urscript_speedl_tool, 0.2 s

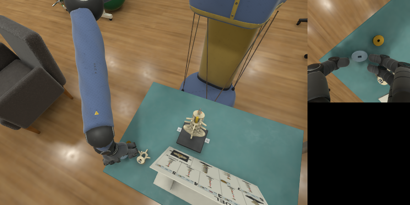R -253 851 168, 1 100 1, 92 -1 40, 46, tips 0 -35 159, 15 34 161, -15 34 161. Base. Camera 871, -10 87 49, 99 11 0

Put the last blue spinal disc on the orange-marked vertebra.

speedl(in_tool([-0.001, 0.001, 0.062, 0.00, 0.00, 0.00]), a=5)
rq_move(175)
set_thumb([0.000, -0.015, -0.002])
set_index([0.000, 0.013, -0.003])
set_middle([0.000, 0.012, -0.003])
set_base([0.000, 0.000, 0.00])
